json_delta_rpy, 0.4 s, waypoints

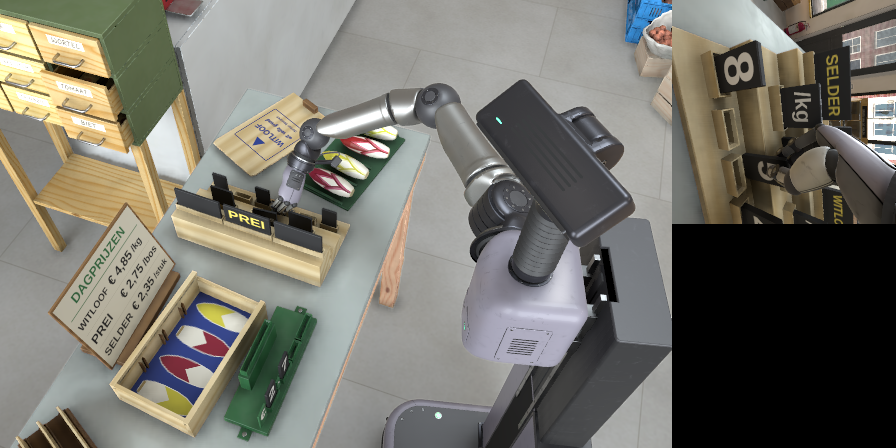R 524 -354 908, 47 -4 -88, 1 100 -4, 0, tips 14 32 103, 18 45 106, 2 42 104, -10 40 102. Base. Camera 294 584 2123, 6 -60 -80, -99 -11 0

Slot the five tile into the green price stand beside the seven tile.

{"arm": {"position": {"x": 14.6, "y": 18.2, "z": 116.0}, "rotation": {"roll": 4.9, "pitch": -6.6, "yaw": -6.0}, "thumb": {"thumb_x": 0.8, "thumb_y": 30.0, "thumb_z": -17.0}, "index": {"index_x": -2.7, "index_y": -22.7, "index_z": -12.1}, "middle": {"middle_x": 1.4, "middle_y": -6.8, "middle_z": -3.7}, "ring": {"ring_x": 0.7, "ring_y": -4.1, "ring_z": -2.1}}, "base": {"forward": -0.2, "left": -0.1, "turn_left": 0.0}}
